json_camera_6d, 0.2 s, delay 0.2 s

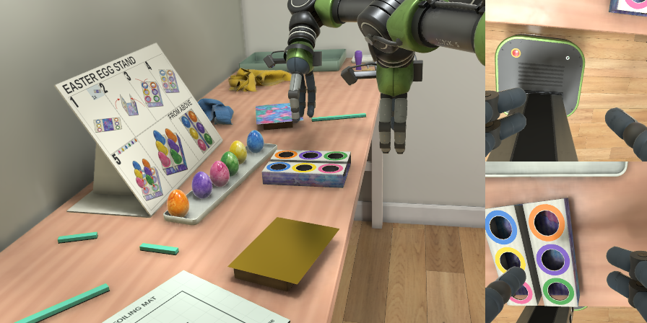R 129 -109 1171, 3 98 22, 35 -22 91, 69, tips 0 -44 146, 12 42 147, -12 42 147. L 261 -45 906, 13 86 49, 29 -50 81, 65, tips 0 41 141, 12 -40 142, -12 -41 142. Base. Camera 462, -9 -92 -37
{"right": {"position": [0.129, -0.109, 1.171], "rotation": [-0.937, -0.045, 0.346, 0.347, -0.216, 0.912], "gripper": 0.069, "thumb": [0.000, -0.044, 0.146], "index": [0.012, 0.042, 0.147], "middle": [-0.012, 0.042, 0.147]}, "left": {"position": [0.261, -0.045, 0.906], "rotation": [-0.947, -0.036, 0.320, 0.294, -0.503, 0.813], "gripper": 0.065, "thumb": [0.000, 0.041, 0.141], "index": [0.012, -0.040, 0.142], "middle": [-0.012, -0.041, 0.142]}, "base": [0.000, 0.000, 0.000]}

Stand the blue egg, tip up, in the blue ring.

{"right": {"position": [0.054, -0.115, 1.217], "rotation": [-0.957, -0.213, 0.197, 0.260, -0.326, 0.909], "gripper": 0.061, "thumb": [0.000, -0.040, 0.146], "index": [0.012, 0.039, 0.147], "middle": [-0.012, 0.039, 0.147]}, "left": {"position": [0.261, -0.044, 0.906], "rotation": [-0.947, -0.037, 0.320, 0.294, -0.503, 0.813], "gripper": 0.065, "thumb": [0.000, 0.041, 0.141], "index": [0.012, -0.040, 0.142], "middle": [-0.012, -0.040, 0.141]}, "base": [0.000, 0.000, 0.000]}
